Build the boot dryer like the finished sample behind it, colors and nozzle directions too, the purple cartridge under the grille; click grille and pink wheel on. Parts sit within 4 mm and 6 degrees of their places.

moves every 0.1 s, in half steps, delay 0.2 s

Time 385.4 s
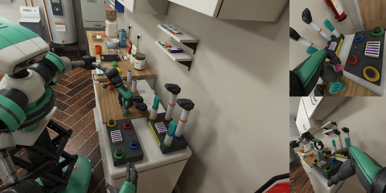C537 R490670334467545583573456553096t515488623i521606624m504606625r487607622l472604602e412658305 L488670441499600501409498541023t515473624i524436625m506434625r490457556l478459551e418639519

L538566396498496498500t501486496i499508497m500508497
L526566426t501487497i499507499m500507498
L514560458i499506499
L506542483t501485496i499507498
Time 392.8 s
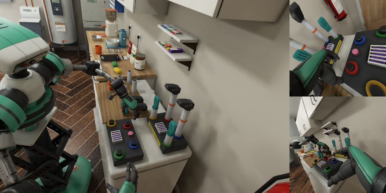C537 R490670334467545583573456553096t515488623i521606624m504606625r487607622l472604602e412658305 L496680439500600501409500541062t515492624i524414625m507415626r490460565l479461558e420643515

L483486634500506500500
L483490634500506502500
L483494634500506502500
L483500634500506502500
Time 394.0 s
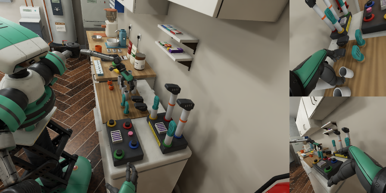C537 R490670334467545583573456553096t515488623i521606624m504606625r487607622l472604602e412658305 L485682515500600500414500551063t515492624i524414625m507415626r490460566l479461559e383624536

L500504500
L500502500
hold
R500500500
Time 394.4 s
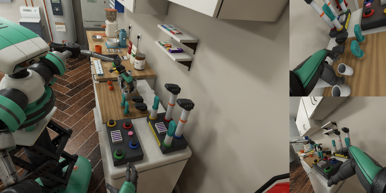C537 R490670334467545583573456553096t515488623i521606624m504606625r487607622l472604602e412658305 L485686516500600501414500552063t515492624i524414625m507415626r490460566l479461559e383624536

hold
Lt500499500i500501500m500501500
L498508498498500500500t500493500i500507500m500506500
L498520498t500488500i500512500m500512500
L498532498t500488500i500512500m500512500
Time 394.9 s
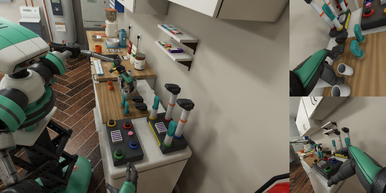C537 R490670334467545583573456553096t515488623i521606624m504606625r487607622l472604602e412658305 L485686516500600501414500552062t515492624i524415625m507415626r490460566l479461559e383624536

L500536498t500489500i500510500
L500532500t500498500i500505500m500506500
L500524500t500502500i499500500m500501500
L500514500t501483496i499508498m499510497r500500499l500500499
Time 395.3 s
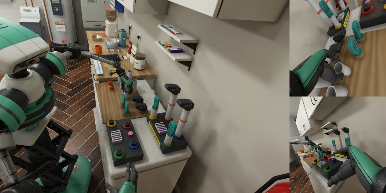C537 R490670334467545583573456553096t515488623i521606624m504606625r487607622l472604602e412658305 L485692516500600500414500552037t515480624i524428625m507427626r490460566l479461559e384625536

L498506500500500502500t503465488i498517495m499517493r500500497l500500497
Lt505456481i498522493m499523490l501500497
Lt504460483i498520494m499522491r500500497
Lt504461484r500500497l501499498
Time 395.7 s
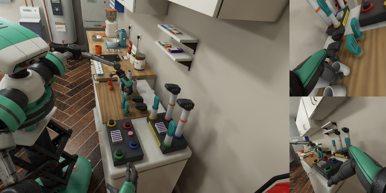C537 R490670334467545583573456553096t515488623i521606624m504606625r487607622l472604602e412658305 L484695516499600500414499552032t515477624i524431625m506429625r490460564l478461557e385626536

Lt503467488i497517495m500519493l501499498
Lt502474492i497513496m500516495r500500497l500500498
L500488502t501482496i498509498m500511497l500500498
L500470500t500489498i499506499m500508498r500499497l500500498
L501438496t500492498i500504499m500506498l500499498
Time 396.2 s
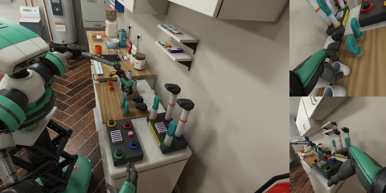C537 R490670334467545583573456553096t515488623i521606624m504606625r487607622l472604602e412658305 L484695516499600500414499552032t515477624i524431625m506429625r490460560l479460554e385626536

L502410488500502500500t500493499i500503500m500505499l500499498
L505392467t500491498m500506498r499499499
L512386440500504500500t501485497i499506499m500508498
L518396413500504500500t501479495i499509498m500511497r499498499
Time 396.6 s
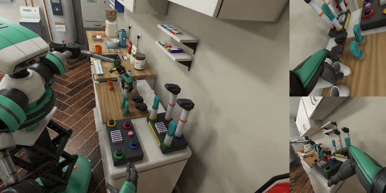C537 R490670334467545583573456553096t515488623i521606624m504606625r487607622l472604602e412658305 L485684515499600500415499552034t515479624i524431625m506429625r491459557l479459552e383624536

L521412394500506500500
L523434379t501479495i499510497m500512496l500499500e564520483
L522448372500504500500t501480495i498509497
L519462366498506500500t501482496i498508498m499511497
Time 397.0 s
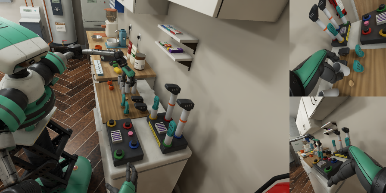C537 R490670334467545583573456553096t515488623i521606624m504606625r487607622l472604602e412658305 L488663499499600500416499555033t515478624i524432625m506430626r490457556l478459551e389626535

L515474363498506500500t501483496i499507498m499510497
L512484361500506500500
L510490359500506498500
L506498358e579508442
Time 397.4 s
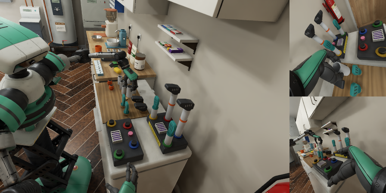C537 R490670334467545583573456553096t515488623i521606624m504606625r487607622l472604602e412658305 L492655472499600500418499558033t515479624i524432625m506430626r490457556l478458551e405631529

L500502359500504498500
L496508359500506500500
L492512360498506500500
L490516360498506500500
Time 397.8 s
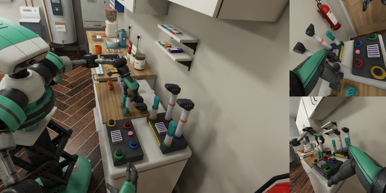C537 R490670334467545583573456553096t515488623i521606624m504606625r487607622l472604602e412658305 L494654443499600500420499560033t515479624i524432625m506430626r490457556l478458551e422633517

L486520363500504498500
L482526363500504498500
L479530366500504498500e542506409
L477536368498504500500e533504408
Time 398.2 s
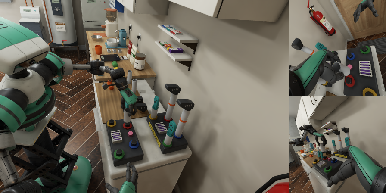C537 R490670334467545583573456553096t515488623i521606624m504606625r487607622l472604602e412658305 L492657414499600500423499563033t515479624i524432625m506430626r490457556l478458551e435636500

L476542374498504500500
L479546396500504498500
L484546428500502498500
L492536461
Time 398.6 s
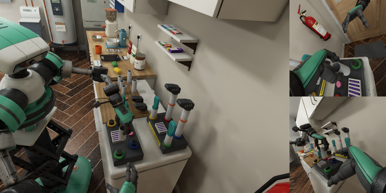C537 R490670334467545583573456553096t515488623i521606624m504606625r487607622l472604602e412658305 L488664387499600500425499566033t515479624i524432625m506430626r490457556l478458551e442637481

L498524486
L500512500
hold
L500500502
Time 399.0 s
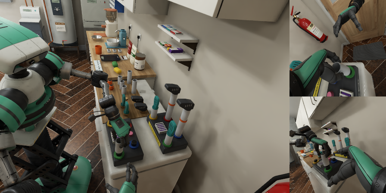C537 R490670334467545583573456553096t515488623i521606624m504606625r487607622l472604602e412658305 L486672376499600500425499566033t515479624i524432625m506430626r490457556l478458551e443640472

hold
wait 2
L500502500
L500506498502500498500
L499508496
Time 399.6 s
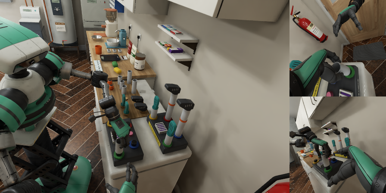C537 R490670334467545583573456553096t515488623i521606624m504606625r487607622l472604602e412658305 L486673376500600500425500566033t515479624i524432625m506430626r490457556l478458551e443641473

L500508498
L500510500502500500500
L500510502
L500510500
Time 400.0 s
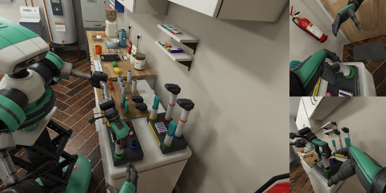C537 R490670334467545583573456553096t515488623i521606624m504606625r487607622l472604602e412658305 L486674376500600501425500566033t515479624i524432625m506430626r490457556l478458551e443641472

L500510500
L498510500
L498508500
L500508500
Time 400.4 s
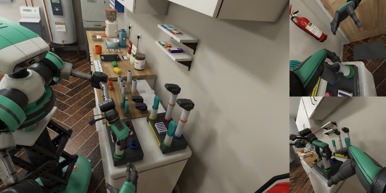C537 R490670334467545583573456553096t515488623i521606624m504606625r487607622l472604602e412658305 L486676376501600502425499566033t515479624i524432625m506430626r490457556l478458551e443642472

L500510500
L500510500
L500510500
L500506500
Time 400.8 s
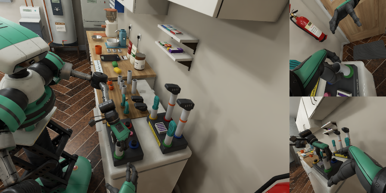C537 R490670334467545583573456553096t515488623i521606624m504606625r487607622l472604602e412658305 L486678376501600502425499566033t515479624i524432625m506430626r490457556l478458551e442643472

hold
Lt502482496i498508498r500500499
hold
hold
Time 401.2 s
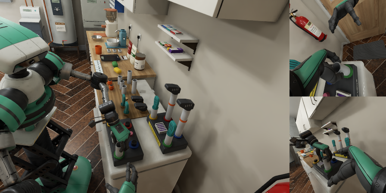C537 R490670334467545583573456553096t515488623i521606624m504606625r487607622l472604602e412658305 L486680376501600501425500566033t515479624i524432625m506430626r490457556l478458551e442644472

Lt501492499i500504500m500505499
Lt499500500i501500500m500500501r500500501
L500500502t500501500i500499500m500499500
Lt500501500i500498500m500498500
L498492500t500502500i500498500m500498500
L498482500t500503500i500497500m500497500r500500499
L500470500t500508500i500490500m500491499r500500502l500501501
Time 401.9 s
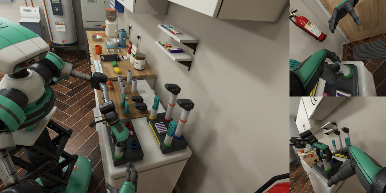C537 R490670334467545583573456553096t515488623i521606624m504606625r487607622l472604602e412658305 L486680376501600502425499566037t515481624i524430625m506428626r490457557l478458551e442644472

L500462500t500511500i500485500m500487499r500502506l501503503
L498452516t500508500r500501505l501503504e506476513
L496440541r500500502l501501505e503472536
L495442578498498500500r500500502l500500504e494478568
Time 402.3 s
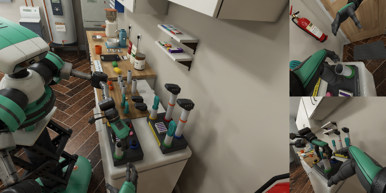C537 R490670334467545583573456553096t515488623i521606624m504606625r487607622l472604602e412658305 L486673376501600502425499566057t515490625i524418625m506417625r490459560l478460553e443642472

L492454610500496500500l500500503
L490470631500496502500r500500502
L490482639500496502500r500500502l500500502
L490492639
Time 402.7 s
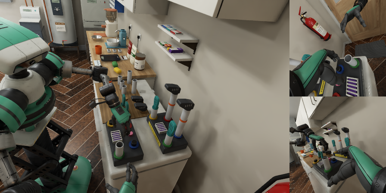C537 R490670334467545583573456553096t515488623i521606624m504606625r487607622l472604602e412658305 L485663393501600501424500565063t514492624i524414625m506414625r490459563l478461558e441637485

L490498639500496502500
L490502639r500501501l501500500e420488604
L490504639502496502500e411480598
L490506639500496502500r500501501
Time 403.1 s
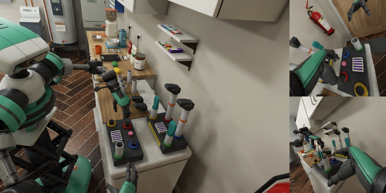C537 R490670334467545583573456553096t515488623i521606624m504606625r487607622l472604602e412658305 L482661422501600500422500563063t514492624i524414625m506414625r490459565l478461560e429638507

L490508639500496500500
L490512639500496500500
L489512637502496502500
L491514637500496502500
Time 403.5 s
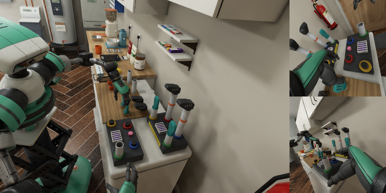C537 R490670334467545583573456553096t515488623i521606624m504606625r487607622l472604602e412658305 L480663450501600500421500561063t514492624i524414625m506414625r490460566l479461559e410634526

L491516637500496502500
L491516637500494500500
L489518635
L489520637500496500500
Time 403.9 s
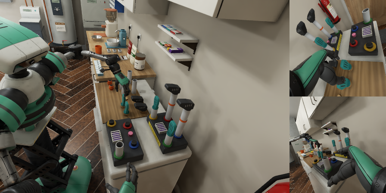C537 R490670334467545583573456553096t515488623i521606624m504606625r487607622l472604602e412658305 L478665475500600500419500559063t514492624i524414625m506414625r490460566l479461559e389625535

L491522637500496502500
L491522635500496502500e464484501
L491524635500496500500e478496501
L491526635502496500500
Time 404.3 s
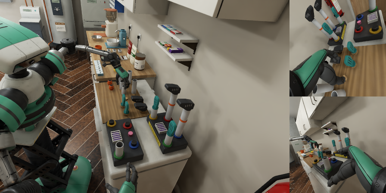C537 R490670334467545583573456553096t515488623i521606624m504606625r487607622l472604602e412658305 L476670506500600500417500556063t515492624i524414625m506414625r490460566l479461559e376617537

L489528635502496500500
L489536631
L492538626500496500500
L492542602
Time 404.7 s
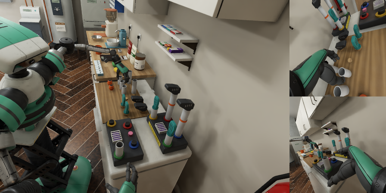C537 R490670334467545583573456553096t515488623i521606624m504606625r487607622l472604602e412658305 L474675531500600500416500554063t515492624i524414625m506414625r490460566l479461559e373617537

L494542574
L496532541
L498518516
L500510502
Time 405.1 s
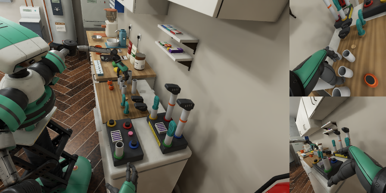C537 R490670334467545583573456553096t515488623i521606624m504606625r487607622l472604602e412658305 L472684553500600499415500552063t515492624i524414625m506414625r490460566l479461559e378620537

hold
L500502500
hold
hold
